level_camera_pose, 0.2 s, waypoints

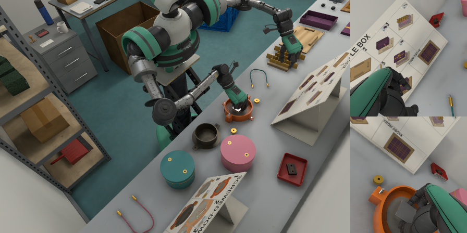R 196 896 749, 0 100 0, 73 0 -69, 21, tips 16 22 124, 15 71 125, 6 45 63, -10 43 56, -22 42 51. L 445 789 913, -1 100 0, -44 0 90, 22, tips 15 -21 124, 15 -72 125, 6 -44 74, -10 -40 66, -22 -40 59. Base. Camera 1778, -10 77 62, 99 13 0
R549724437500600500573500431021t500500500i500500500m500500500r500500500l500500500 L611697478499600500456500590022t500500500i500500500m500500500r500500500l500500500 B500500500

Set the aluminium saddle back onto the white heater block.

R549724437500600500573500431023t500499500i500502500m500500501 L610697478500600500457500590018t500498500i500502500
